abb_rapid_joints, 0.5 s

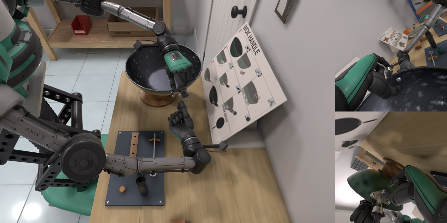R joints 41 28 -32 38 128 -93 73, 519 -166 95, 4 83 55, -7 55 -83, 6, tips 15 32 125, 15 64 126, 6 43 74, -10 40 66, -22 39 59. L joints 72 17 -81 72 121 -36 -59, 515 -149 149, 3 -46 -89, -10 88 -46, 34, tips 19 -15 124, 14 -85 125, 6 -44 65, -10 -42 57, -22 -41 52. Torso joints 303. Base. Camera 341 -603 646, 17 60 -78, 96 -29 -1
T_ROB_R: MoveAbsJ [40.6,27.6,-32.1,38.3,127.8,-93.4,73.1], vmax, fine, tool0;
T_ROB_R: g_MoveTo 6.5;
T_ROB_R: Set_thumb [15.4,32.1,124.6];
T_ROB_R: Set_index [14.9,63.8,126.5];
T_ROB_R: Set_middle [5.8,43.3,74.1];
T_ROB_R: Set_ring [-9.8,40.1,65.9];
T_ROB_R: Set_little [-21.6,39.3,59.2];
T_ROB_L: MoveAbsJ [71.8,17.3,-81.0,71.8,120.6,-36.4,-58.6], vmax, fine, tool0;
T_ROB_L: g_MoveTo 34.4;
T_ROB_L: Set_thumb [18.6,-15.2,124.2];
T_ROB_L: Set_index [14.3,-84.8,125.3];
T_ROB_L: Set_middle [6.2,-44.4,64.7];
T_ROB_L: Set_ring [-10.2,-42.3,57.2];
T_ROB_L: Set_little [-22.2,-41.3,51.8];
Set_torso [303.3];
Set_base [0.0,0.0,0.0];

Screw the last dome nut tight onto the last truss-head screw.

T_ROB_R: MoveAbsJ [40.6,27.6,-32.0,38.3,127.8,-93.4,73.1], vmax, fine, tool0;
T_ROB_R: g_MoveTo 6.4;
T_ROB_R: Set_thumb [15.2,32.1,124.6];
T_ROB_R: Set_index [12.9,63.9,126.4];
T_ROB_R: Set_middle [6.2,43.4,73.7];
T_ROB_R: Set_ring [-9.9,40.2,65.3];
T_ROB_R: Set_little [-21.4,39.3,59.3];
T_ROB_L: MoveAbsJ [71.1,17.4,-80.3,71.8,121.0,-36.5,-60.0], vmax, fine, tool0;
T_ROB_L: g_MoveTo 54.1;
T_ROB_L: Set_thumb [15.1,0.0,124.6];
T_ROB_L: Set_index [15.2,-93.5,125.3];
T_ROB_L: Set_middle [6.2,-43.5,73.9];
T_ROB_L: Set_ring [-10.1,-40.3,64.5];
T_ROB_L: Set_little [-21.5,-39.8,58.4];
